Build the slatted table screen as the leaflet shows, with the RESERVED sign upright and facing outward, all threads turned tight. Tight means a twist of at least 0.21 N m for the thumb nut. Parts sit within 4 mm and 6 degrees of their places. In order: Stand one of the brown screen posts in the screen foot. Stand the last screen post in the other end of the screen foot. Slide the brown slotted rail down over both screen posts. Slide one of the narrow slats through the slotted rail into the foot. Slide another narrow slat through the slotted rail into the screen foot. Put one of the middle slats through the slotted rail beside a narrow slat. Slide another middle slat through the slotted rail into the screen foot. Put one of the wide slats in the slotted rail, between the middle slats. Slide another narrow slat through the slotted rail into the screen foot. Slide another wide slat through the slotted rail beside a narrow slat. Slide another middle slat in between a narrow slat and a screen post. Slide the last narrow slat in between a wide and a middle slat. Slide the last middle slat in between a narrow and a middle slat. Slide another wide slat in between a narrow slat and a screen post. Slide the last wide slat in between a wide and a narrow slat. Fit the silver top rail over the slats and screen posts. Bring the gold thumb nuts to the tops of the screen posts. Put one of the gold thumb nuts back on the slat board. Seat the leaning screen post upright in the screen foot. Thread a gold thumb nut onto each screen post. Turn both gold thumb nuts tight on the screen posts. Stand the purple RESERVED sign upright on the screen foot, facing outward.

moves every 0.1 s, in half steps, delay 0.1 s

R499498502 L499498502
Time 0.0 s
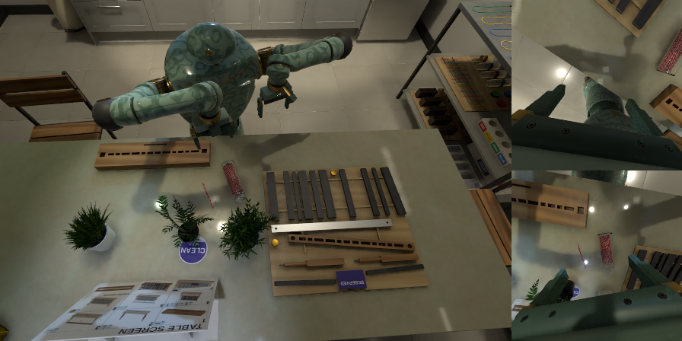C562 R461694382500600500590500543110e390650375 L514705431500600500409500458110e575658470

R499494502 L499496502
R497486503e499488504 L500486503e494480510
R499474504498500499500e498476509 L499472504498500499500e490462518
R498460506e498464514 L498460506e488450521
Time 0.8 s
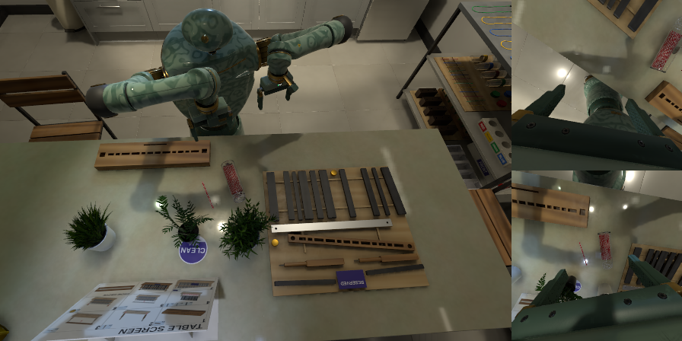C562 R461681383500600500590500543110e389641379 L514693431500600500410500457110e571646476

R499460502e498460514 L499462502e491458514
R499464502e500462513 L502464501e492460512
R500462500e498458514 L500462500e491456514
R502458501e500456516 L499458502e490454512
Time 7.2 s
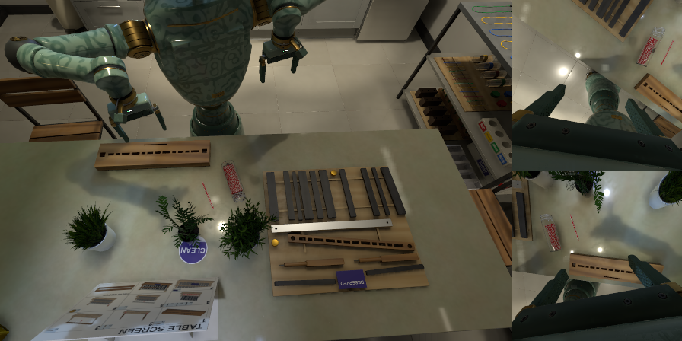C562 R407675376507599490408502460110e335626406 L514660431499600500409499458110e563606485

R477508530515496510500
R483506523510498506500
R490502512506498505500
R495500506
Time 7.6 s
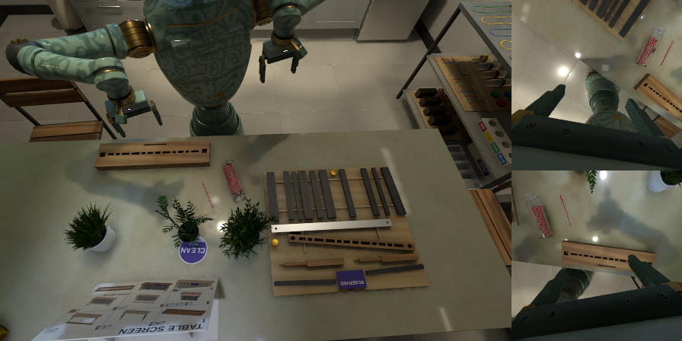C562 R402677382501600499409500458110e333628407 L514660431499600500409499458110e563606485

hold
hold
L513510503500504500500
L532522506500508500460
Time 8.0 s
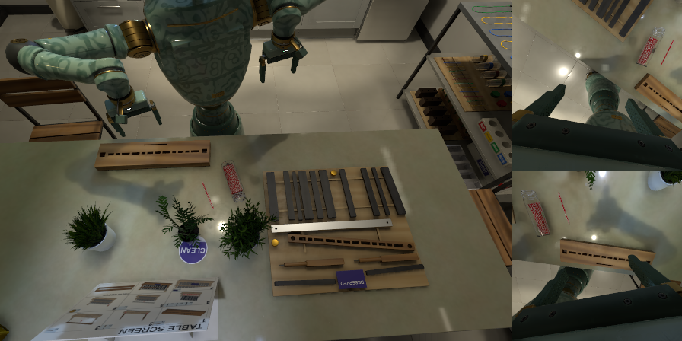C562 R402677382500600500409500458110e334628407 L514660431499600500409499458110e563606485

L561542512500514500460
L585560517498522499460
L598570517500526500463
L602574518501526498500
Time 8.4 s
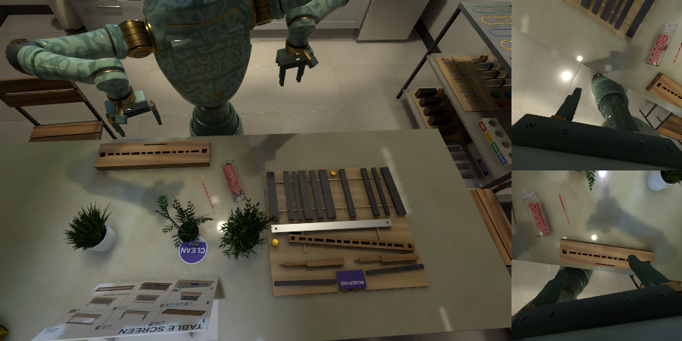C562 R402677382500600500409500458110e334628407 L529670433499600500405499470041e570615491

L604574520501526498500
L604574520500526497500
L607576520500526497500
L607574520500526497500
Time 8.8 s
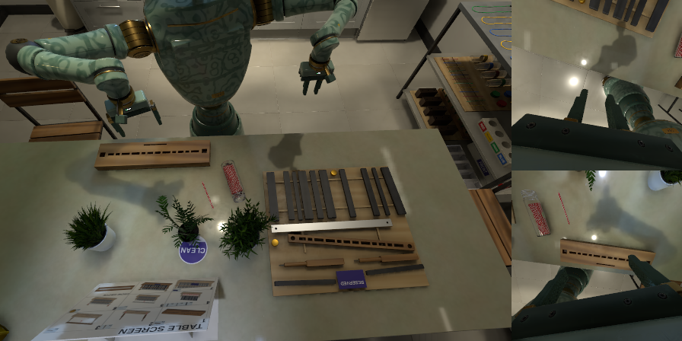C562 R402677382500600500409500458110e334628407 L551686436499600500401499489033e577631503

R500500500 L607574520500526500500
L604574520500526500500
L602574518500526497500
L605574518500528497500
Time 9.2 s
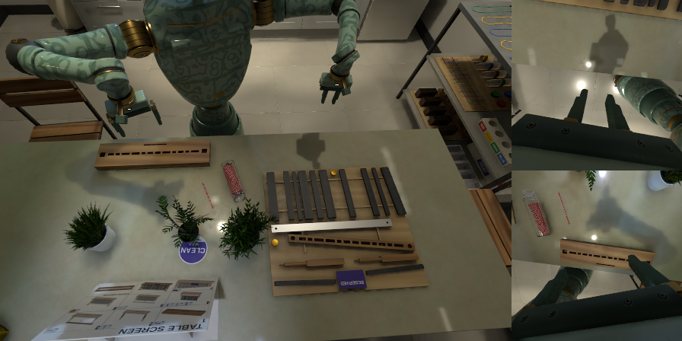C562 R402677382500600500409500458110e334628407 L573702440499600500400499508033e578642512

L605574518498528499500
L605572518498526499500
L605572518500526497500
L606574517500526497500
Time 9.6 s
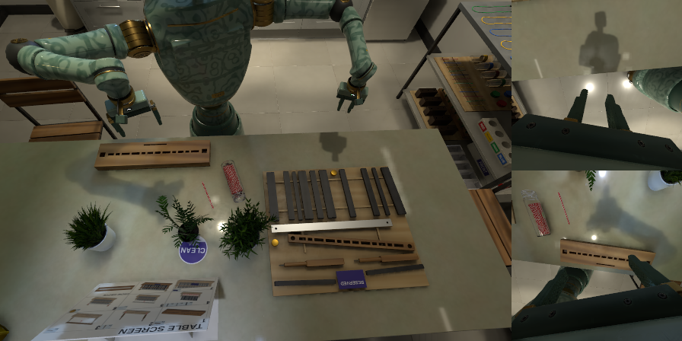C562 R402677382500600500409500458110e334628407 L596718444499600500404499527033e579648513

L602572516498526499500e500524460
L592564515498524499500
L570546510498518496500
L546530508500512497500
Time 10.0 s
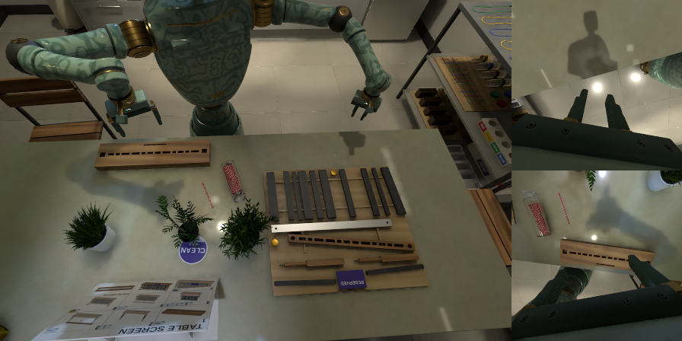C562 R402677382500600500409500458110e334628407 L616733447499600501410499544033e578653505

L523514501498506499500
hold
hold
hold
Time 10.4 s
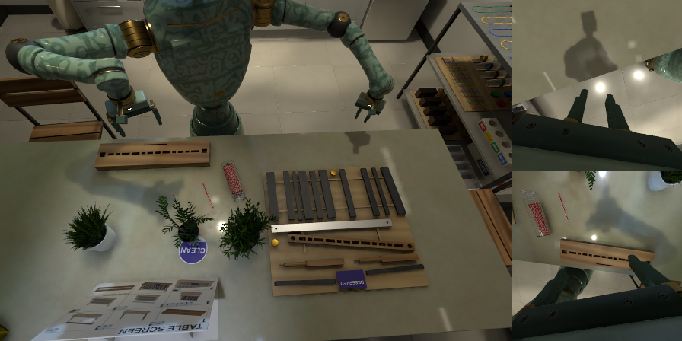C562 R402677382500600500409500458110e334628407 L620736447500600500412500548033e578656501

hold
hold
B500501498
B502504491
B504508482
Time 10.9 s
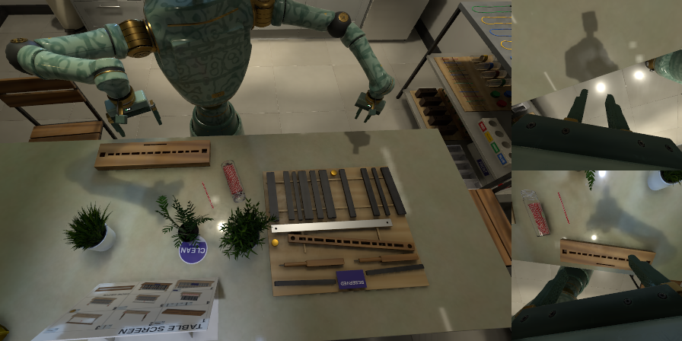C562 R401677383500600500409500458110e334628407 L620736446500600500412500548033e578656501

B505513472
B507517463
B509521453
B511524446
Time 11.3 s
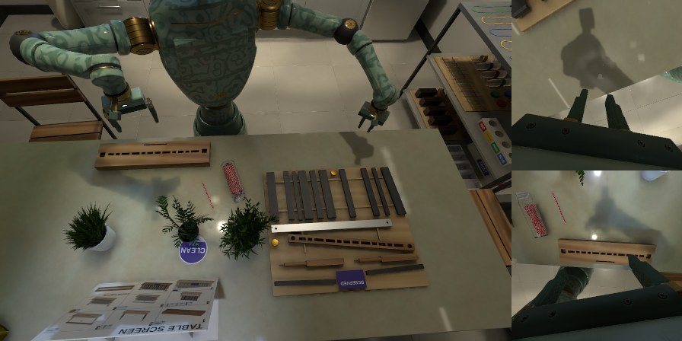C562 R397677387500600500406500467110e332628416 L621736430500600500417500556033e583656490

B513528439
B515531432
B516533427
B517535422
